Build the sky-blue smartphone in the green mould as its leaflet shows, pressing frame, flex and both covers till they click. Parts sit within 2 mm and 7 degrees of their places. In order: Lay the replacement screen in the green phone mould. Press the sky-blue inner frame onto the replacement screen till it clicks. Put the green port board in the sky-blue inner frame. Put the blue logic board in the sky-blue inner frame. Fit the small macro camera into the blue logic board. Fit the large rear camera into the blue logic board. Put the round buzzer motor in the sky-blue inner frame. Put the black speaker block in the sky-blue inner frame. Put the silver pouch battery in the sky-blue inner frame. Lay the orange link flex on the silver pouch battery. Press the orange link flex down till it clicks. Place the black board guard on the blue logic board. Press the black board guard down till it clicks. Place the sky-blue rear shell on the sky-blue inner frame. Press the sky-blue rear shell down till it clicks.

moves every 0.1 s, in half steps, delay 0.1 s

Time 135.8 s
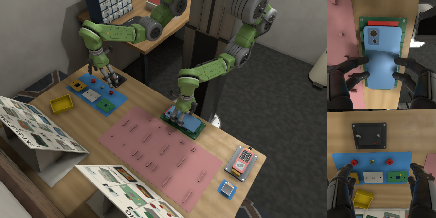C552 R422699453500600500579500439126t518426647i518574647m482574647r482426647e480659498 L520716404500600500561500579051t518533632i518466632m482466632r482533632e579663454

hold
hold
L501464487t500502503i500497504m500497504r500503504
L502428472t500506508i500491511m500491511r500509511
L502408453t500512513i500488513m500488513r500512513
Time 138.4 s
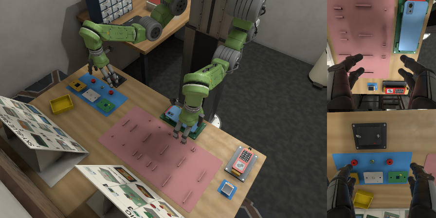C552 R422699453500600500579500439126t518426647i518574647m482574647r482426647e480659498 L521690370500600500561500579085t518550647i518449647m482450647r482550647e560652431

hold
hold
hold
hold
hold
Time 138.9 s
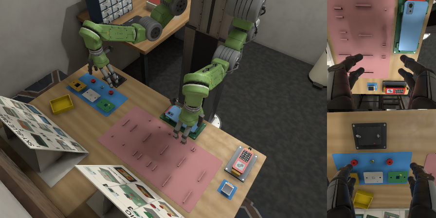C552 R422699453500600500579500439126t518426647i518574647m482574647r482426647e480659498 L521690370500600500561500579085t518550647i518449647m482450647r482550647e560652431

done
